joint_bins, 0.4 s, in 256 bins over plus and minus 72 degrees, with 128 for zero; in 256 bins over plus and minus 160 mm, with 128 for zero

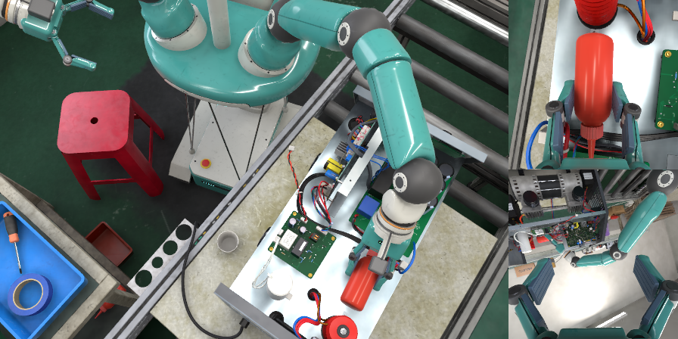R joints -5 9 90 41 90 98, 394 -73 1248, -18 86 -48, -97 -7 23, 96. L joints 29 31 56 1 56 133, 607 528 1074, 53 -1 -85, -18 -98 -10, 43. Torso joints 534. Camera 777 376 1876, -35 -14 -93, -34 94 -1

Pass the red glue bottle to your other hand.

123 126 136 128 111 114 255 126 129 115 126 140 131 105 128
